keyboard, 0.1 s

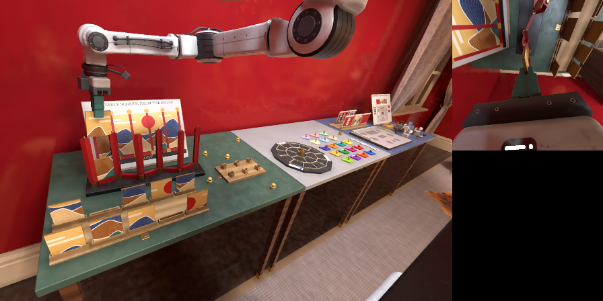R -397 275 671, -7 100 -7, 74 0 -67, 4. Base. Camera 570, 6 47 88, 99 -13 0

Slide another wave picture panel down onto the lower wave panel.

> a1 f2 s1 i1 x4
